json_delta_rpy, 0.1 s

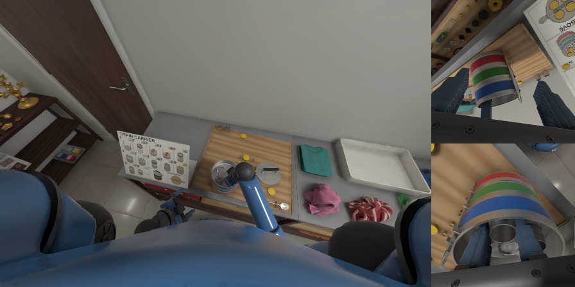R 363 -57 148, 18 16 -97, -65 76 0, 36. L 233 147 195, 59 -32 -74, 76 52 38, 94. Base. Camera 100 4 894, 55 4 -84, 7 -100 0

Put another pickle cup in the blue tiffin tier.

{"right": {"grip": 0.54}}
